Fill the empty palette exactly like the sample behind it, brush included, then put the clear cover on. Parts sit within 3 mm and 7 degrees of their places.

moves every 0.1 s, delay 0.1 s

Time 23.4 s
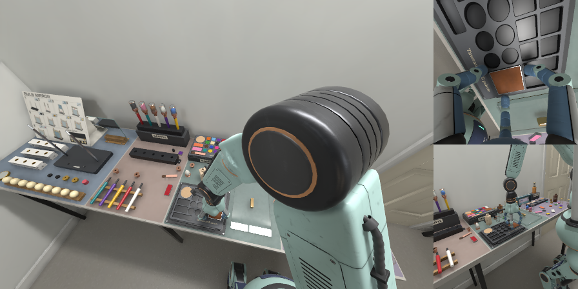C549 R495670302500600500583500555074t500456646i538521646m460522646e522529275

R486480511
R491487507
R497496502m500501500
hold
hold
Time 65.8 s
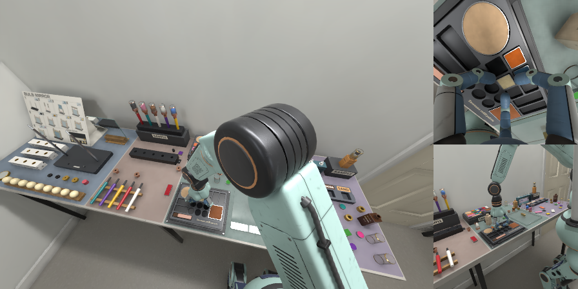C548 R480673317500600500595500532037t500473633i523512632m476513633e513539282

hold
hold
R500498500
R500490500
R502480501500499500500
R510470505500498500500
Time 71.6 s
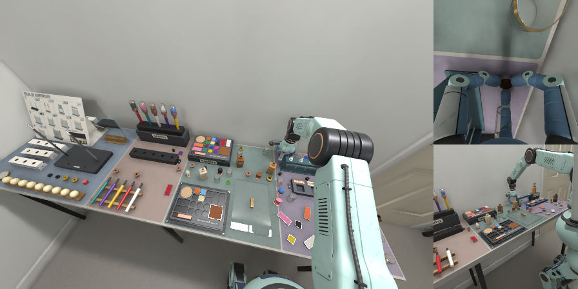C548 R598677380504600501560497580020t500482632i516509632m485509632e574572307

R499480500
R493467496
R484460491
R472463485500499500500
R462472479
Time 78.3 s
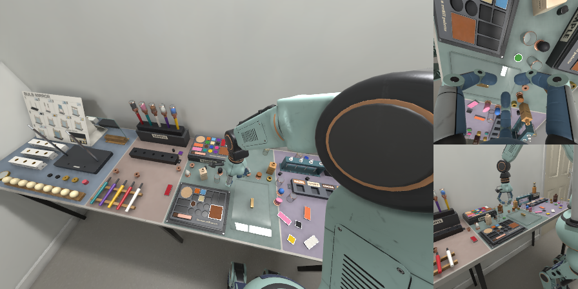C549 R520646330500600501543499590033t500475633i521512633m479512632e540522271

R547500520500497499500
R547500520501497499500
R548500520501497499500
R549500521501497499500
R548500521500497499500
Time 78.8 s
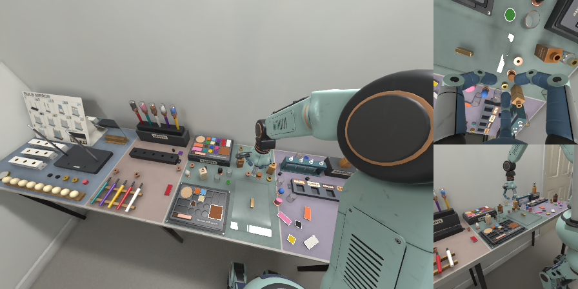C548 R546646341501600501538498593033t500475633i521512633m479512632e550525276

R547500520500497499500
R547501520501498499500
R548500520501498499500
R548500520501497499500
R547501520501497499500
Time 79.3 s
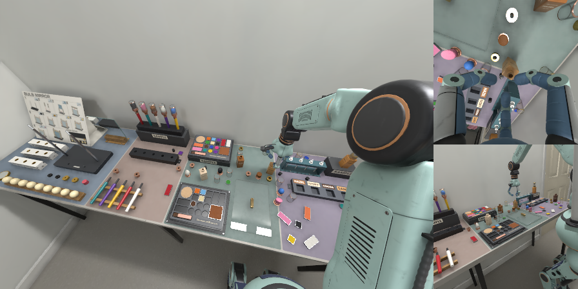C548 R573646352501600502533498594033t500475633i521512633m479512632e561531283

R547501520500497499500
R548500521500497499500
R547501521501497499500
R548502521501497499500
R548504520501498499500
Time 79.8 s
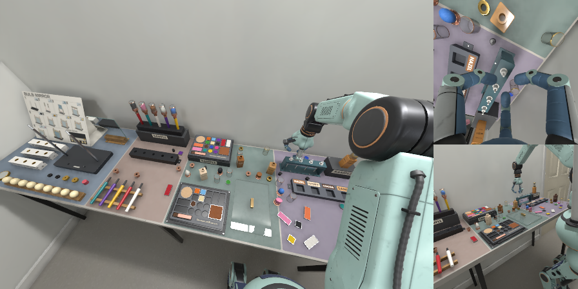C548 R600646363502600502527497596033t500475633i521512633m479512632e573542290

R548507520501498499500
R545511520501498499500
R545517519501498500500
R538525516501498500500
R529534513501498499500
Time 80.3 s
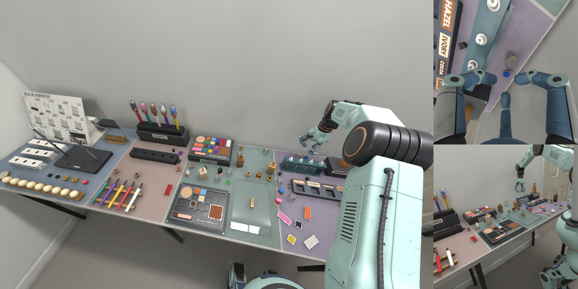C548 R626651373502600503523497597033t500475633i521512633m479512632e587562298

R517535508501498499500
R507530503
R501519501
R499508501500500499500
hold
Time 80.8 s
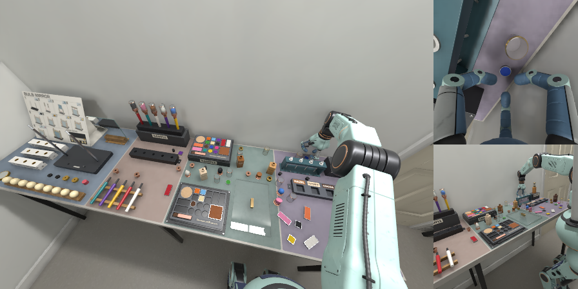C549 R635667377502600503521496598033t500475633i521512633m479512632e593580302

R500500500
hold
R500504500t500503500i498499499m502499500
R500510500t500505498i495497497m504498498
R500515499t500502499i498499499m501500499
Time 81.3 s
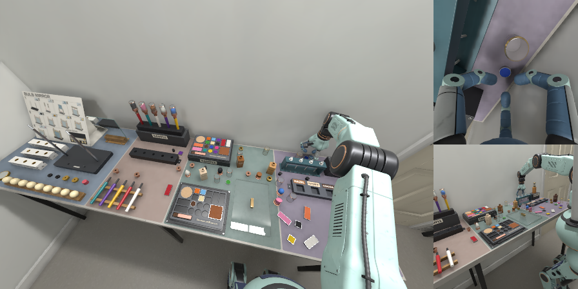C548 R635668377503600503521496598032t500476633i521512633m479512632e593581302

R500516499t500502499i497498499m503498499
R500516500t500499501i500500501m500500501
R500514500t500501500i497499499m503498499
R500510500t500499501i501501501m499501501
hold
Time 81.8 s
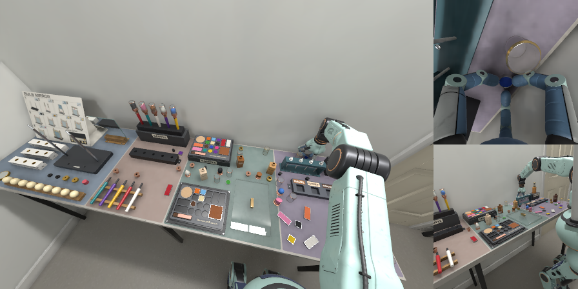C549 R635676376503600503521496598025t500479632i517510631m482510631e593585303

hold
Rm499500501
hold
Rt500505500i496498500m504498500
hold
Rt500505500i496498500m504498500
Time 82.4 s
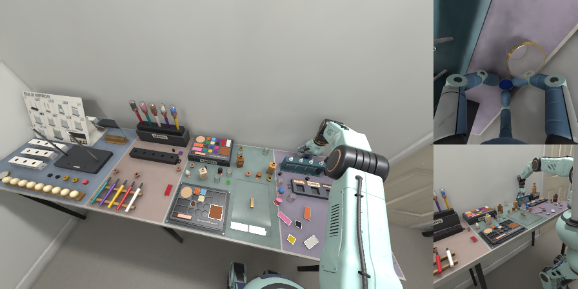C548 R635677377503600503521496598023t500480632i517510632m483510633e593586303

Rt500499500i500499500m501499500
Rt500501498i497498497m503498497
Rt500502498i496497497m505497497
Rt500504498
Rt500503499
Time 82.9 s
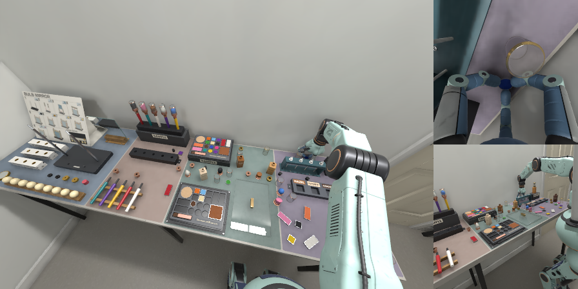C548 R635677377503600503521496598020t500482632i515509632m484509632e593586303

R500499500i496498498
R500497500
R500493500
R500490500
R500488500
R500486500
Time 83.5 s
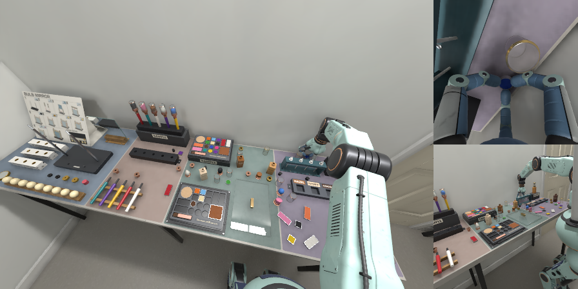C548 R635674377503600503521496598020t500482632i516509632m484509632e593584303

R500488500
R500494500
hold
hold
hold
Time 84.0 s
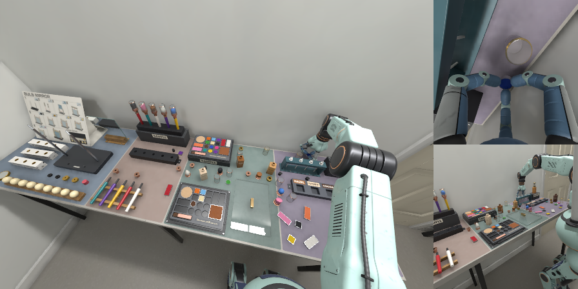C548 R635670376503600503521496598020t500482632i516509632m484509632e593581302

R500488500
R498474499
R490463495
R480460491
R469465486499501500500
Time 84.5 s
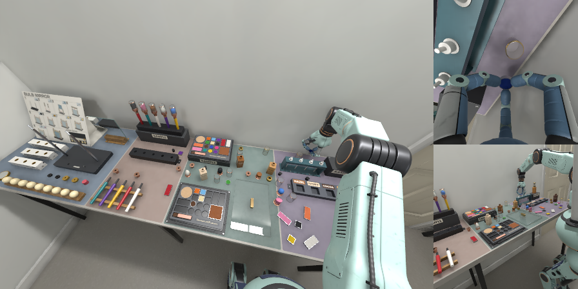C549 R632658375503600504521496598020t500482632i516509632m484509632e591573300

R460475482499502501500
R455483480
R452488479499501501500
R452493478
R452497478499501500500
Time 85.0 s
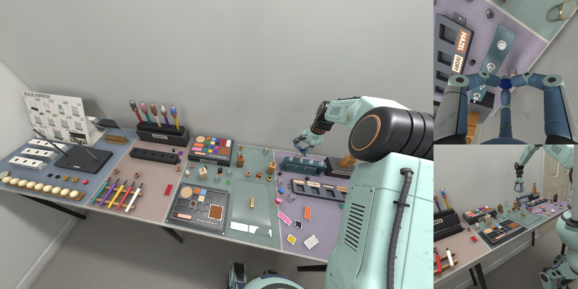C548 R608646365502600503523496597020t500482632i516509632m484509632e578547293

R452499478499502500500
R452499478500502501500
R452499478500502501500
R452500478499501501500
R452500479499501501500
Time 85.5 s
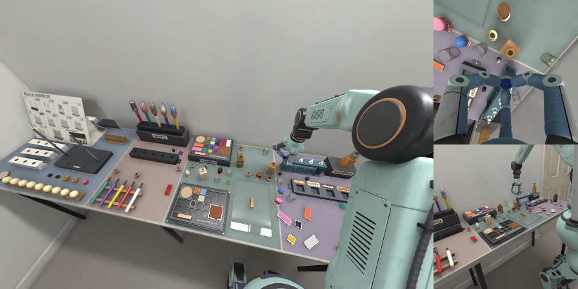C548 R581646353503600503526496596020t500482632i516509632m484509632e565533284

R452500479499502501500
R453500478499502501500
R452500478
R452500478499501501500
R452500478499502501500
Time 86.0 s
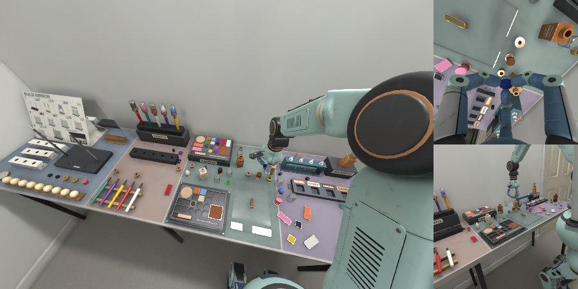C548 R554646342502600502528497596020t500482632i516509632m484509632e554526277

R452500479499502501500
R452499479
R453499479500501501500
R452500478500502501500
R452500478499502501500
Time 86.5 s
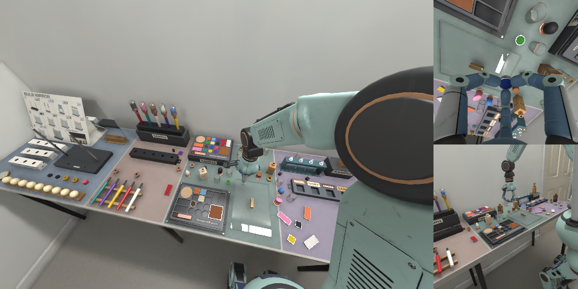C548 R528646330501600502531498595020t500482632i516509632m484509632e544522271

R452501479
R453502479499501501500
R452503478499502501500
R452507478
R454511479500501501500
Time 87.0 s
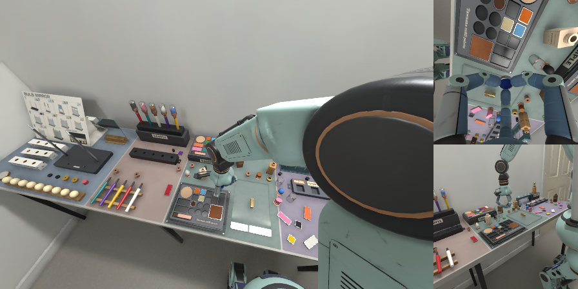C548 R501647319501600501534499594020t500482632i516509632m484509632e533521268

R455518480
R459525482499501501500
R471534487
R481539492500501501500
R491534496500501501500
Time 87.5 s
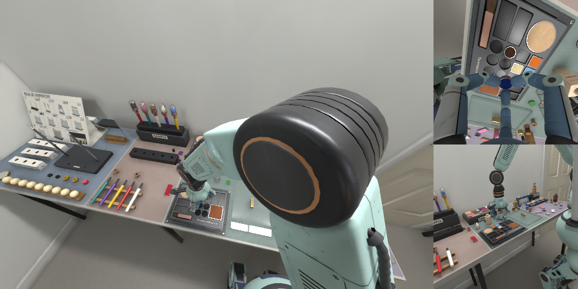C548 R480661310501600500536500593020t500482632i516509632m484509632e519528272

R498526499
R501514500
hold
hold
hold
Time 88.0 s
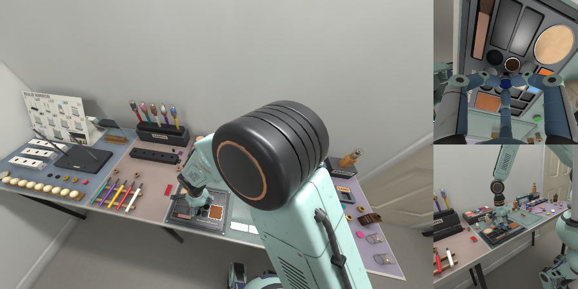C548 R478670309500600500537500593020t500482632i516509632m484509632e513535277

R501504501
R501508501
R501509501
R500508500
R500505500
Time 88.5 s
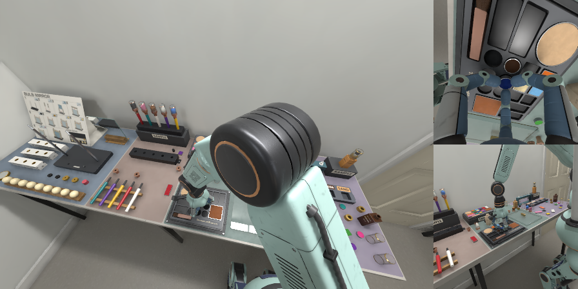C548 R479673309500600500537500593020t500482632i516509632m485509632e512536279

hold
hold
hold
Rt500501499i498499499m502499499
Rt500499500i499500500m500499500
Rt500498500i502501500m498501500
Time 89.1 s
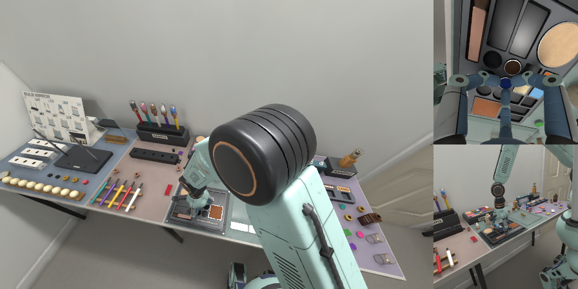C548 R479674309500600500537500593020t500482632i516509632m485509632e512537279

Rt500496500i504502500m496503500
Rt500490500i509505500m491506500
Rt500492500
hold
hold
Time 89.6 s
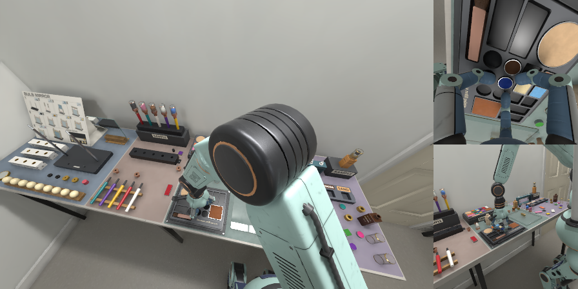C548 R479674309500600500537500593038t500472633i523513632m477513632e512537279

hold
R500499500
R500493500
R500484500
R507474500
R519466499
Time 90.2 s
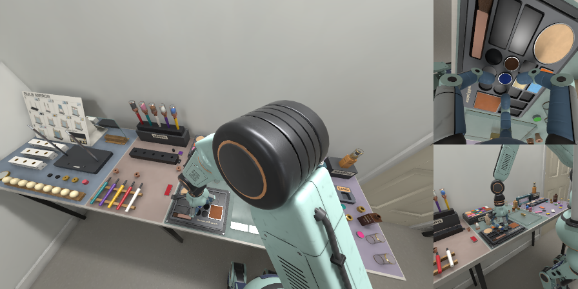C549 R479669309500600500537500593041t500471632i525514632m475514632e513535277

R533468499
R545479499
R552490499
R555496499
R555499499
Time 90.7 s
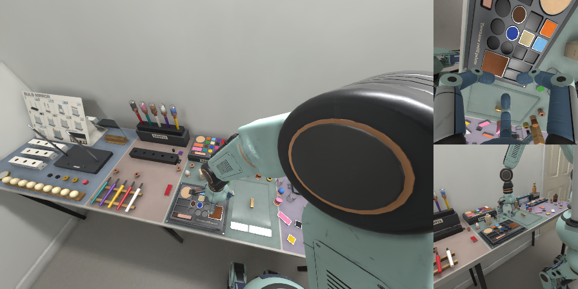C548 R501657308499600500537500593041t500471632i525514632m475514632e529523270

R555500499
R555500499
R555500499
R554500498
R554501497
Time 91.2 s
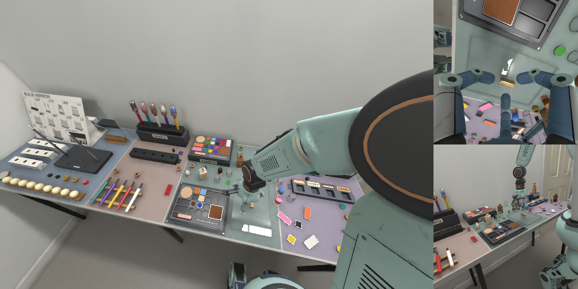C548 R532657307499600500537500593041t500471632i525514632m475514632e543519267

R554500496
R554500495
R554500494
R554500493
R555500492
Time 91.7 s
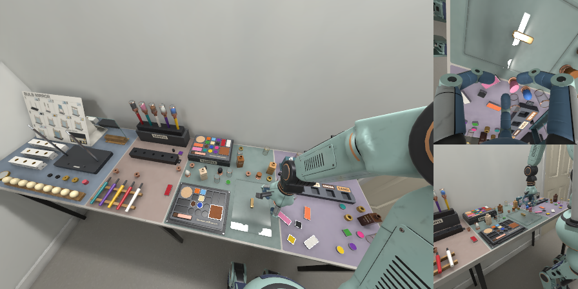C548 R562657304499600500537500593041t500471632i525514632m475514632e555518264

R554501491
R553501490
R554500489
R554500487
R554501486
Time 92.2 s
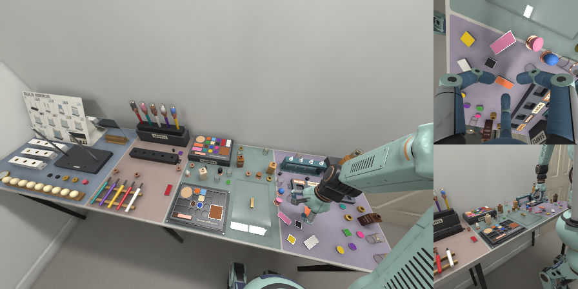C548 R591657297500600500537500593041t500471632i525514632m475514632e567519262

R554501486
R554501485
R553501484
R553501484
R554501484500500500500
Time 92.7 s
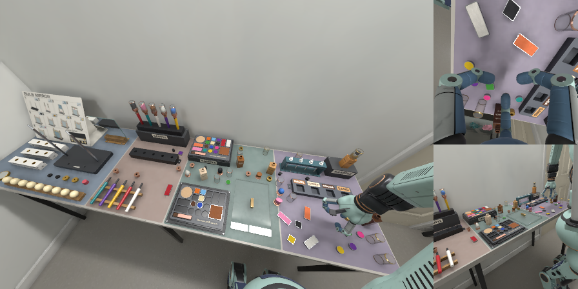C548 R620657288500600500537500593041t500471632i525514632m475514632e581522260

R553503484
R550509485
R545518486
R533524490
R516526496
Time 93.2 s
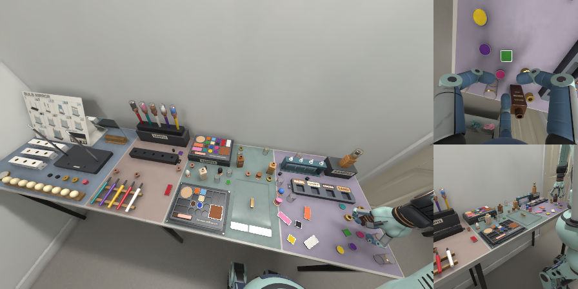C548 R646663279499600500537500593041t500471632i525514632m475514632e597530258

R505520499
hold
hold
R499500500
hold
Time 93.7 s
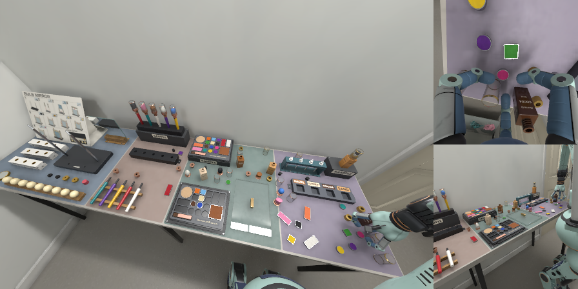C548 R649669279500600500537500593041t500471632i525514632m475514632e604535260

R500505501
R500513500
R500518500
R501518500
R500514500
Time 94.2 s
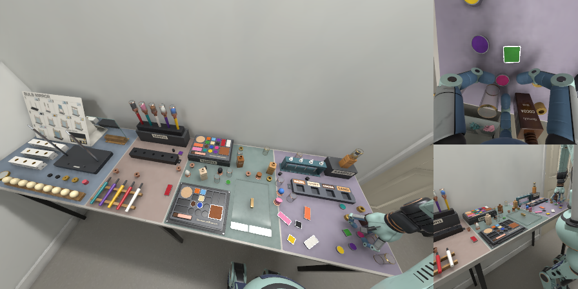C548 R649675279499600500537500593041t500471632i525514632m475514632e606538261

hold
hold
hold
Rt500513500i490494500m510494500
hold
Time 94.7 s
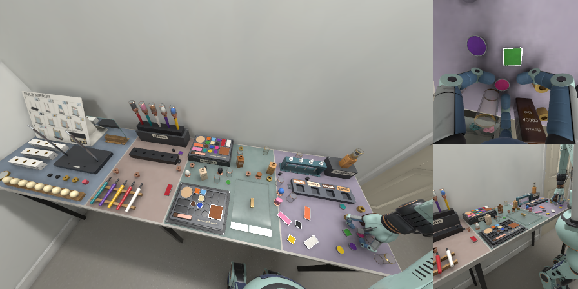C548 R649678279500600500537500593040t500472633i524514632m475514632e608541262

Rt500511500i490494500m510494500
Rt500498499i499500499m501499499
Rt500499497i499500497m503497496
Ri500500498
Rt500503499i497498499m504497498
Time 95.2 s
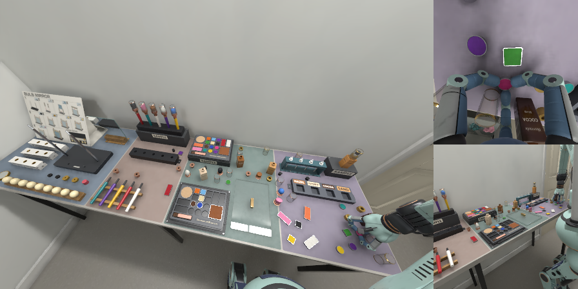C548 R649678279500600500537500593021t500480631i515509631m484509631e608540262

Ri498499500m502499500
Rt500502500i499499500
Ri498499499
R500496500i498498499m503498499
R500487500t500502499i497498498
R497475501i499499499m501499499
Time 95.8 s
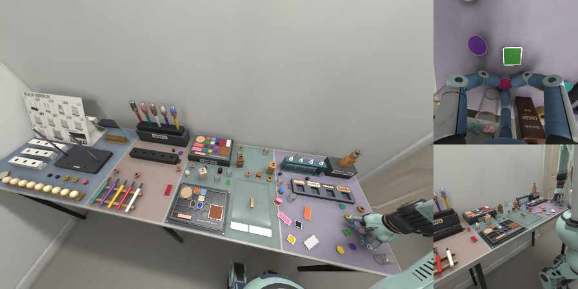C549 R649676278499600500537500593020t500481632i515509631m485509632e607540262

R492464503t500502499
R479465507500499500500
R463478512i498499499m502499499
R453490515500499500500i497498499m503498499
R450497516500499500500i498499499m502499499
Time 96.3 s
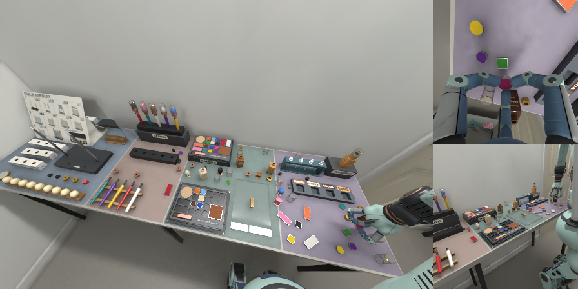C548 R637661283500600500536500593021t500481632i515509631m484509632e595528259

R450500516500498501500
R450500516t500502500
R450500516500499501500i497498499m503498499
R449500516500498500500t500502499i497498498m503498498
R449499515t500503498i496498498m504498498
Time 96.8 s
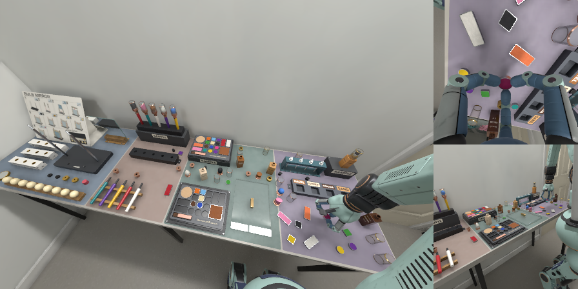C548 R609661292500600500533500594020t500481632i515509632m484509632e580523263

R449500514500498501500
R448500514
R448500513500498501500
R449500511
R448500510501498501500
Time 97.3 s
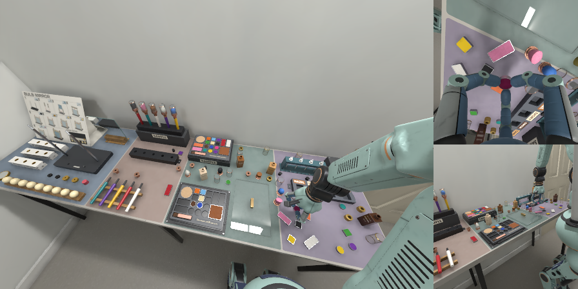C549 R581661300501600500530500595020t500481632i515509632m484509632e566520266

R447500509
R447500508500498501500
R448500507
R448500506500498501500
R447500505
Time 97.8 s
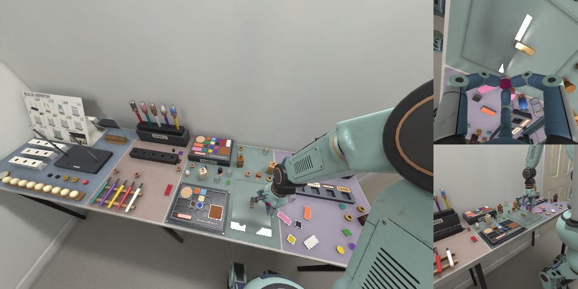C549 R552661305501600500527500596020t500481632i515509632m485509632e553520268

R446500504500499501500
R446500502500498501500
R446500502500498501500
R447501501500498501500
R446501501
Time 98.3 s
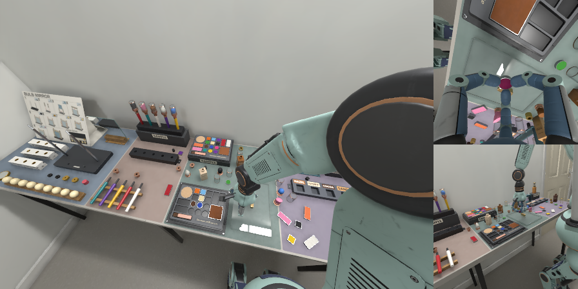C548 R522661307501600500524499597020t500481632i515509632m485509632e540521269

R446500501500499501500
R446500501
R449505501500499501500
R454513501500498501500
R466519501
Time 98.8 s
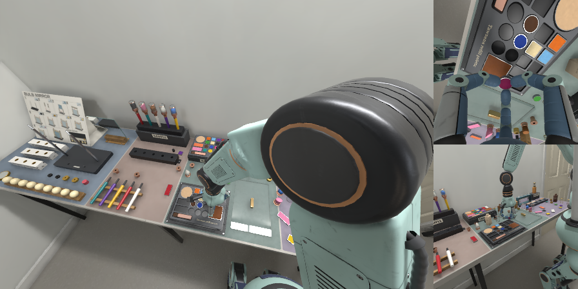C548 R493662307501600500521499598020t500481632i515509632m485509632e525526272

R483522501
R496518501t500502499m503498499
Ri497499498m502499499
hold
R500500500
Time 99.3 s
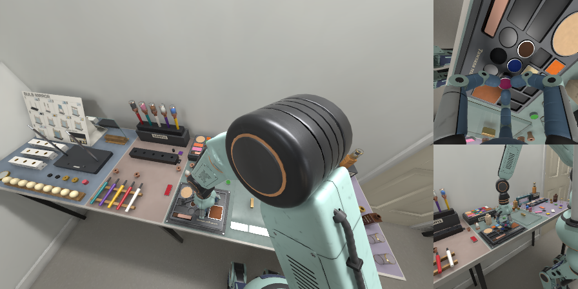C549 R486670308500600500520500598020t500482632i515509632m484509632e517533277

hold
R500502500
R501504501
R501507501
R501507501
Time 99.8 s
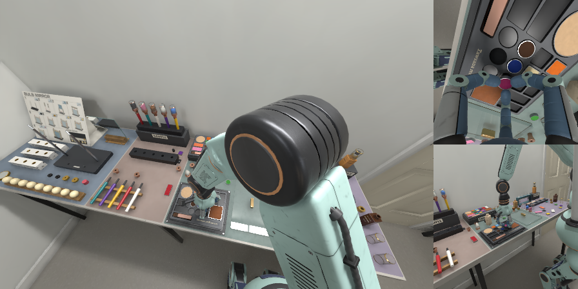C548 R486672308500600500520500598020t500482632i515509632m484509632e517533278

R500506500
hold
hold
hold
Rt500501499i498499499
Ri499500500m501500500
